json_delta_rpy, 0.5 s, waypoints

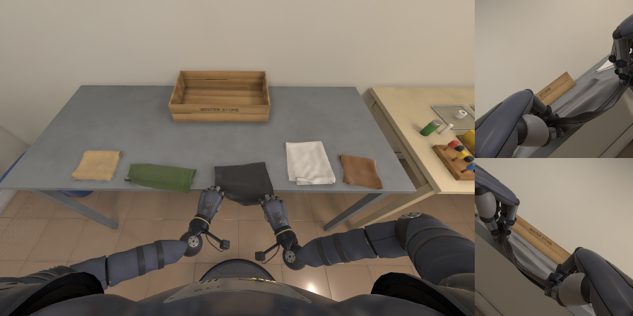R 400 -97 9, 70 22 -68, 65 20 73, 0, tips 15 38 125, 21 52 126, 4 53 126, -13 48 122, -28 50 109. L 428 61 19, 66 -23 -72, -68 23 -69, 0, tips 15 -38 126, 22 -53 126, 3 -52 127, -13 -47 122, -28 -49 110. Base. Head 0 55. Camera 122 0 706, 57 0 -82, 0 -100 0

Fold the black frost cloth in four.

{"right": {"position": {"x": 4.9, "y": 1.4, "z": 3.2}, "grip": 0.20, "thumb": {"thumb_x": 0.1, "thumb_y": -9.9, "thumb_z": -1.2}, "index": {"index_x": 0.1, "index_y": 14.5, "index_z": -1.0}, "middle": {"middle_x": 0.1, "middle_y": 12.4, "middle_z": -1.1}, "ring": {"ring_x": 0.0, "ring_y": 16.9, "ring_z": 0.2}, "little": {"little_x": -0.1, "little_y": 17.6, "little_z": 0.0}}, "left": {"thumb": {"thumb_x": 1.8, "thumb_y": -26.5, "thumb_z": -10.0}, "index": {"index_x": -2.3, "index_y": 15.2, "index_z": -5.4}, "middle": {"middle_x": 1.1, "middle_y": 9.7, "middle_z": -4.6}, "ring": {"ring_x": 0.0, "ring_y": -0.5, "ring_z": 0.1}, "little": {"little_x": 0.1, "little_y": -0.8, "little_z": 0.0}}, "head": {"pan": 0.0, "tilt": 0.1}}
